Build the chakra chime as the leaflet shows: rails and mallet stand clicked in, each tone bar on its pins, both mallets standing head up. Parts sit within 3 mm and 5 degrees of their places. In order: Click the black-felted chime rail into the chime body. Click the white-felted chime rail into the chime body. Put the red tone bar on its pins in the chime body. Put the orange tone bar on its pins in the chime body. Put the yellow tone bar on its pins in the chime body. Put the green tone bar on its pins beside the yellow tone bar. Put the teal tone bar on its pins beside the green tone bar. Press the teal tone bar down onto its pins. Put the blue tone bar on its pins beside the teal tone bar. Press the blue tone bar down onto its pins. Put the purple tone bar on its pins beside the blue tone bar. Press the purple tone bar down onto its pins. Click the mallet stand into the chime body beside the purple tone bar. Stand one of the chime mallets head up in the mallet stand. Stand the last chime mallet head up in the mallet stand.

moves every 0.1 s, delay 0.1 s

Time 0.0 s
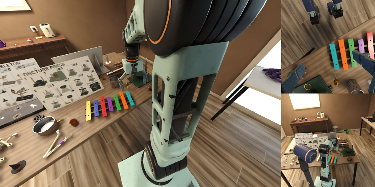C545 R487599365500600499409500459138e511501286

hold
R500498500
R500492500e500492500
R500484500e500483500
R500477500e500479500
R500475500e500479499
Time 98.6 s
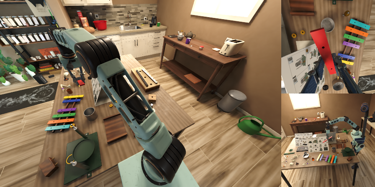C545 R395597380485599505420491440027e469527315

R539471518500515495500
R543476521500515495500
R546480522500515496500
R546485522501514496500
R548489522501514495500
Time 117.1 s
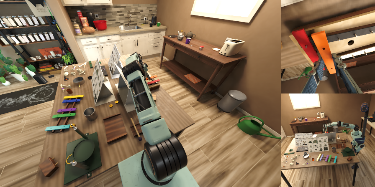C545 R519644452545587521458500591027e489562351

hold
R500502499500501500500
R500504499
R500507499
R501508500
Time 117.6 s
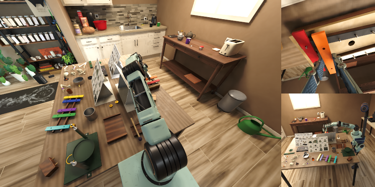C545 R519645451545587521458500591027e489563352

R500509500
R500509500
R500508500
R500506500
hold
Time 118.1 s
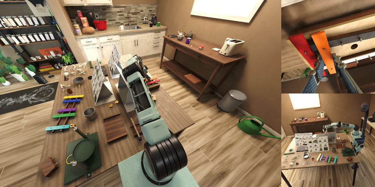C545 R519650451545587520458500591027e489565352

hold
R500500500500500501510
R500500500500501501507
hold
R500501500500500500500
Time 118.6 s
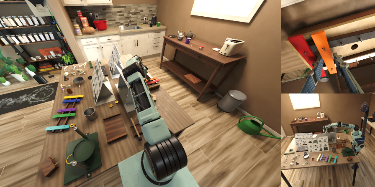C545 R519650451545587520459500591034e489565352

R500500500
R500496500
R500490499
R499480498
R498471496
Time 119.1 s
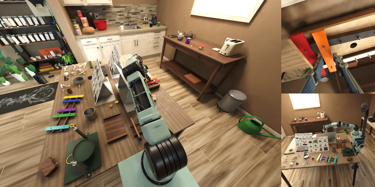C545 R519646451545587520459500591034e489562351

R497461494
R496456491
R495452489e494474486
R495452487500501499500
R494451486
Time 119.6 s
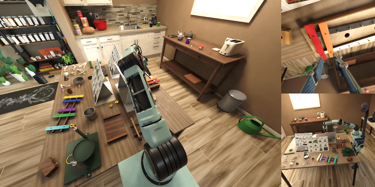C545 R516621446545587521459499591034e486548344

R494451486499501500500
R494452486499501500500
R494454486
R494457487500501500500
R495464489
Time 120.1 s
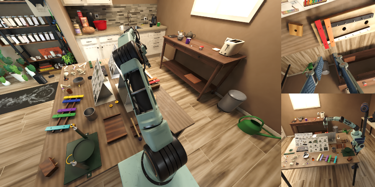C545 R513597439545587521460499592034e486538337

R496476493
R498485496
R499493498
hold
hold
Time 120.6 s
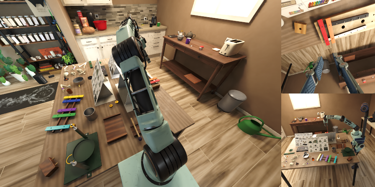C545 R511587436545587520460499592034e487534334

hold
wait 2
B499501502
B498504508
B496509517
B493514527
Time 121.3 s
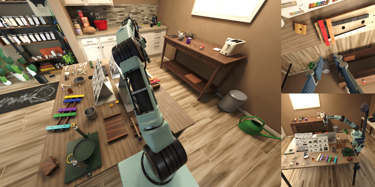C545 R512588436545587520461499592034e487534334

B490518536
B488522543
B486526550
B484529556
B482531561
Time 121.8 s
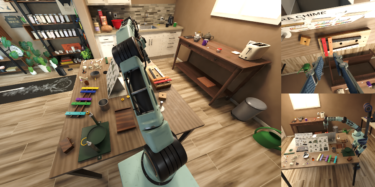C545 R512588436545587520460500592034e484534332

B481533565
B481534568
B480535570
B480535570
B480535570
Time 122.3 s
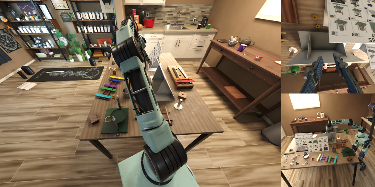C545 R512588436545587520461500592034e483534332

R500499500500500500500 B480534568
B481532564
R502500500 B483530559
B485528554
B487525548
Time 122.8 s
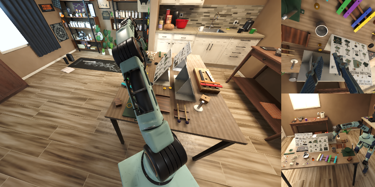C545 R512587436546587520461500592034e487534335

B489521541
B491517534
B493512525
B496508515
B499504507
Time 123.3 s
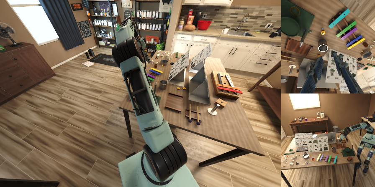C545 R512587436546587520461500592034e487534335

B504503503
B511507505
B519515510
B527522515
B533526519
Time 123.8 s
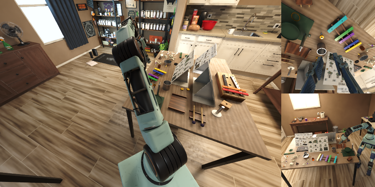C545 R512587436545587520460499592034e484534336

B538530522
B542534524
B544535525
B545536525
B543534524
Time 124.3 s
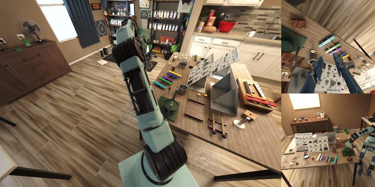C545 R512587436545587520461500592034e483534336

B541533523
B537529522
R500500500 B532525519
B526520515
B519515510
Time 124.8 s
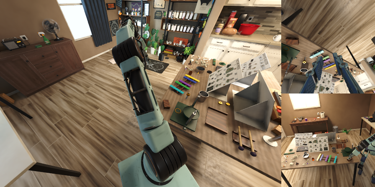C545 R512588436546587520461500592034e485534335

B511508506
B504503501
B505503495
B511506488
B520511481
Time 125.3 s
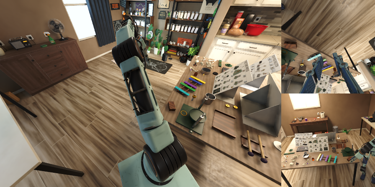C545 R512587436545587520461499592034e486534336

B527515475
B534519469
B539522464
B545525458
B550527454
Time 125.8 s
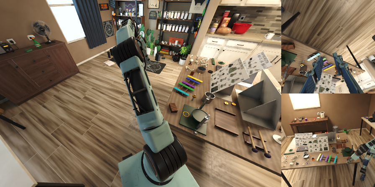C545 R512587436545587520460499592034e487534335

B553528450
B556529447
B559531444
B561532444
B563532442
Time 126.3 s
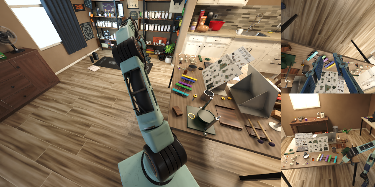C545 R512587436545587520461500592034e485534338

B561531443
B560531444
B558531446
B555529448
B551527451
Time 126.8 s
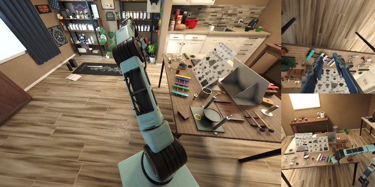C545 R512588436545587520461500592034e486534337

B548525455
B542523461
B536520466
B530517471
B524514477
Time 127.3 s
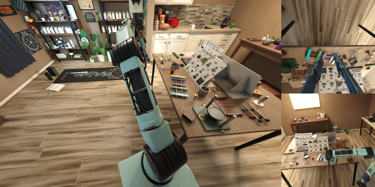C545 R512588436545587520461500592034e487534335

B517510484
B510505491
B505502495
B508500491
B518499481
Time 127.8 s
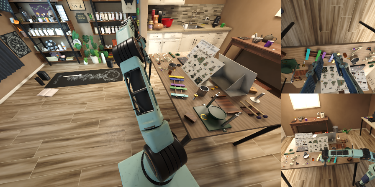C545 R512587436545587520461500592034e487534336

B531498468
B542498457
B550497448
B557496441
B562495436
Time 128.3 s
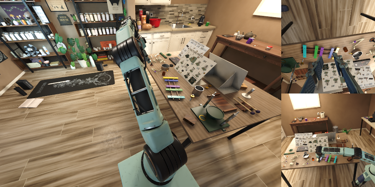C545 R512587436546587520460499592034e487534339

B564495434
B563495434
B561495436
B556495441
B550496448
